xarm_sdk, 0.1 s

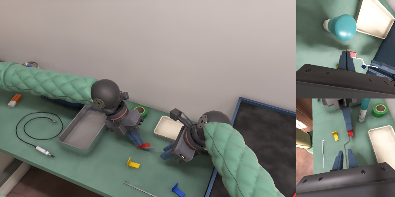R 566 -457 872, 3 59 -81, 100 -3 1, 16. L 600 -349 839, 4 -47 -88, -3 -88 47, 1. Camera 11 -606 1619, 69 26 -68, 36 -93 1
right.set_servo_cartesian([566.3, -456.6, 872.3, 179.2, -36.0, 88.5])
right.set_gripper_position(121)
left.set_servo_cartesian([600.0, -349.3, 839.5, 152.1, -2.6, -0.4])
left.set_gripper_position(7)

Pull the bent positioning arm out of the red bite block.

right.set_servo_cartesian([565.7, -452.8, 866.5, 179.2, -36.0, 88.4])
left.set_servo_cartesian([599.9, -349.1, 839.6, 152.0, -2.6, -0.4])
left.set_gripper_position(3)
